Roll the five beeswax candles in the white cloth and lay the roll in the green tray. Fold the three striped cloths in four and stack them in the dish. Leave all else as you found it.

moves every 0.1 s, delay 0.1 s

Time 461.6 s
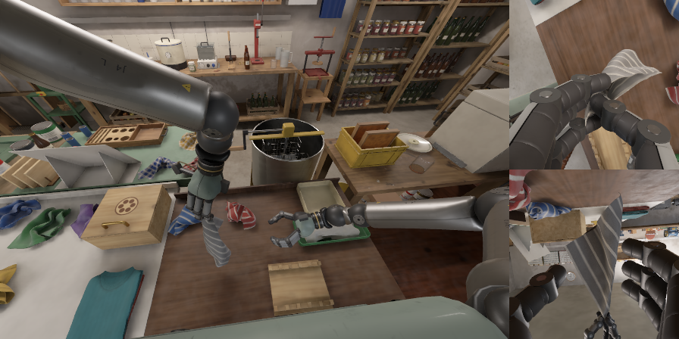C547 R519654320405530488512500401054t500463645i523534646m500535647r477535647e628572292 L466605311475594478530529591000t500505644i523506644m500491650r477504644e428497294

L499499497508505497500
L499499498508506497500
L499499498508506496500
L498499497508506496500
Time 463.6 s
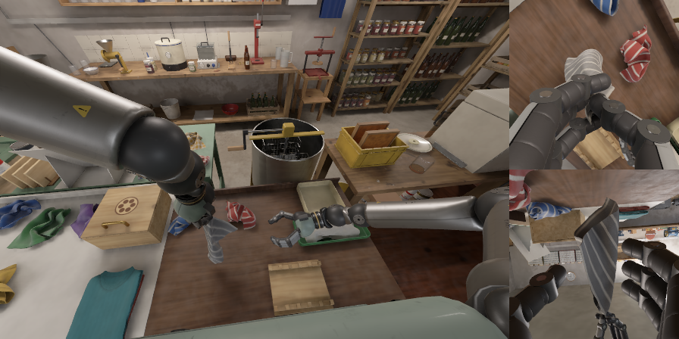C547 R519654320405530488512500401054t500463645i523534646m500535647r477535647e628572292 L465605311489597522555488582000t500504644i523506644m500491650r477504644e414492284

hold
hold
hold
hold
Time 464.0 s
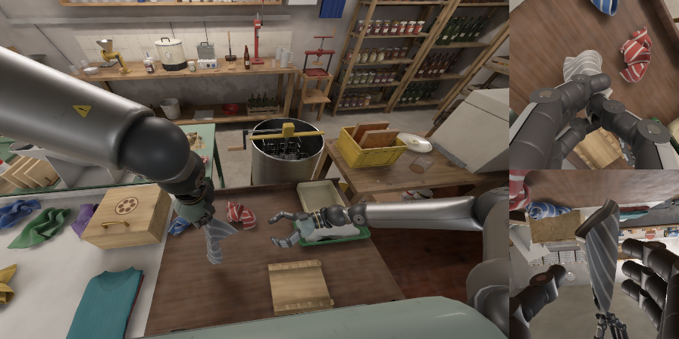C547 R519654320405530488512500401054t500463645i523534646m500535647r477535647e628572292 L465605311489597522555488583000t500504644i523506644m500491650r477504644e414492284

hold
hold
hold
hold
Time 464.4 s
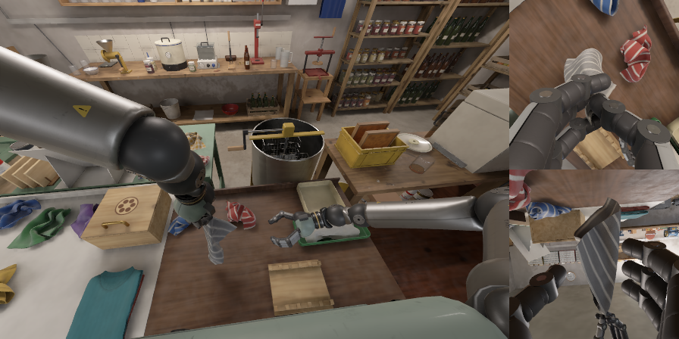C547 R519654320405530488512500401054t500463645i523534646m500535647r477535647e628572292 L465605311489597522555488583000t500504644i523506644m500491650r477504644e414492284

hold
hold
hold
hold
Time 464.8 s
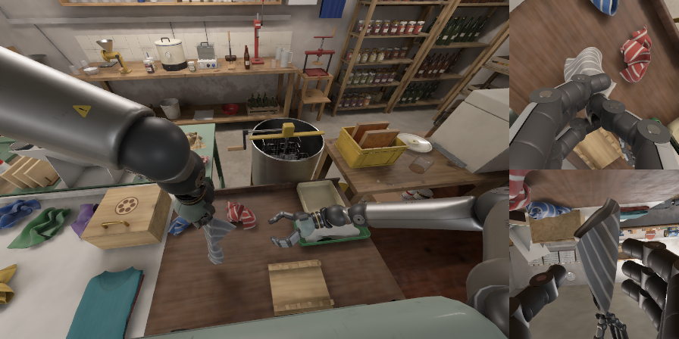C547 R519654320405530488512500401054t500463645i523534646m500535647r477535647e628572292 L465605311489597522555488583000t500504644i523506644m500491650r477504644e414492284

hold
hold
hold
hold
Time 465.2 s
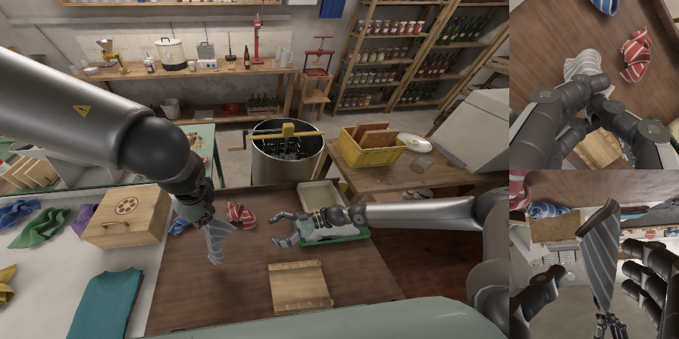C547 R519654320405530488512500401054t500463645i523534646m500535647r477535647e628572292 L465605311489597522555488583000t500504644i523506644m500491650r477504644e414492284

hold
hold
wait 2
R497499500t500502500i500498500m500498500r500498500
R493499501500499501500t500505500i500495500m500495500r500495500
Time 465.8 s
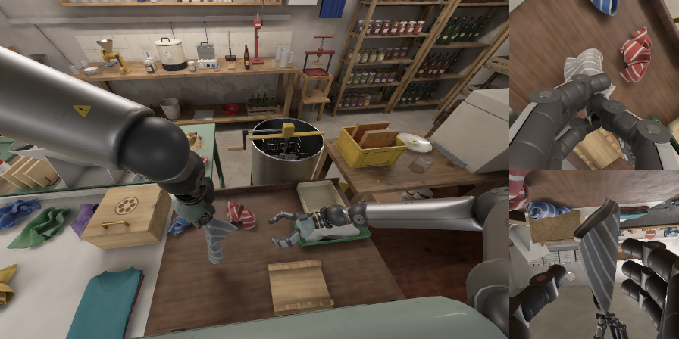C547 R519654320405530488512500401054t500463645i523534646m500535647r477535647e628572292 L465605311489597522555488583000t500504644i523506644m500491650r477504644e414492284

R490499502500497501500
R487499503500496501500t500505500i500495500m500495500r500495500
R485498504500496501500t500505500i500495500m500495500r500495500
R483498504500496501500t500505500m500495500
